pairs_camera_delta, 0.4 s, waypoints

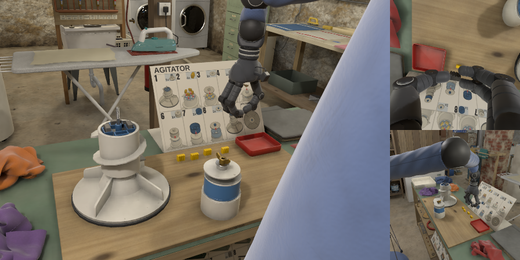R 146 -54 1041, -6 89 44, -83 20 -51, 16, tips 0 -21 159, 15 15 159, -15 20 161. Camera 576, 5 -89 -44

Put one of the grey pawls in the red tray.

position x=+93 y=+32 z=+105 rotation rx=+0.6 ry=+0.2 rz=-0.2 grip=-15 thumb thumb_x=+0 thumb_y=+3 thumb_z=-1 index index_x=+0 index_y=+0 index_z=+0 middle middle_x=+0 middle_y=-5 middle_z=-2
